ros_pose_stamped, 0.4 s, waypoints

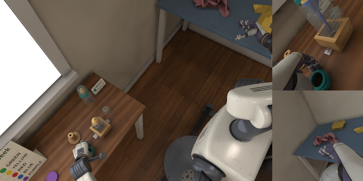R 250 -549 288, 86 17 -48, 19 -98 0, 96, tips 15 -12 123, 21 106 124, 4 106 125, -13 107 122, -28 104 102. L 551 380 17, 0 0 -100, -87 49 0, 60, tips 15 -10 124, 24 -85 126, 6 -84 125, -10 -40 66, -21 -39 59. Base. Camera 214 330 1083, 29 -33 -90, -80 -60 -5
right_pose: {position: {x: 0.2498, y: -0.5485, z: 0.2884}, orientation: {x: -0.857, y: -0.084, z: -0.507, w: 0.047}}
right_gripper: {position: 0.0960}
right_thumb: {thumb_x: 0.0149, thumb_y: -0.0120, thumb_z: 0.1231}
right_index: {index_x: 0.0211, index_y: 0.1056, index_z: 0.1242}
right_middle: {middle_x: 0.0039, middle_y: 0.1063, middle_z: 0.1253}
right_ring: {ring_x: -0.0126, ring_y: 0.1067, ring_z: 0.1216}
right_little: {little_x: -0.0282, little_y: 0.1043, little_z: 0.1022}
left_pose: {position: {x: 0.5514, y: 0.3803, z: 0.0170}, orientation: {x: 0.503, y: -0.864, z: 0.000, w: 0.001}}
left_gripper: {position: 0.0600}
left_thumb: {thumb_x: 0.0153, thumb_y: -0.0095, thumb_z: 0.1244}
left_index: {index_x: 0.0238, index_y: -0.0848, index_z: 0.1256}
left_middle: {middle_x: 0.0060, middle_y: -0.0843, middle_z: 0.1254}
left_ring: {ring_x: -0.0099, ring_y: -0.0402, ring_z: 0.0660}
left_little: {little_x: -0.0209, little_y: -0.0390, little_z: 0.0593}
base: {forward: 0.0000, left: 0.0000, turn_left: 0.000}

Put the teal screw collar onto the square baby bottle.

right_pose: {position: {x: 0.2497, y: -0.5486, z: 0.2884}, orientation: {x: -0.857, y: -0.084, z: -0.507, w: 0.047}}
left_pose: {position: {x: 0.5514, y: 0.3803, z: 0.0169}, orientation: {x: 0.504, y: -0.864, z: 0.000, w: 0.001}}
left_gripper: {position: 0.0503}
left_thumb: {thumb_x: 0.0153, thumb_y: -0.0143, thumb_z: 0.1244}
left_index: {index_x: 0.0238, index_y: -0.0808, index_z: 0.1256}
left_middle: {middle_x: 0.0060, middle_y: -0.0794, middle_z: 0.1254}
left_ring: {ring_x: -0.0100, ring_y: -0.0402, ring_z: 0.0659}
left_little: {little_x: -0.0209, little_y: -0.0389, little_z: 0.0589}
base: {forward: 0.0000, left: 0.0001, turn_left: 0.000}
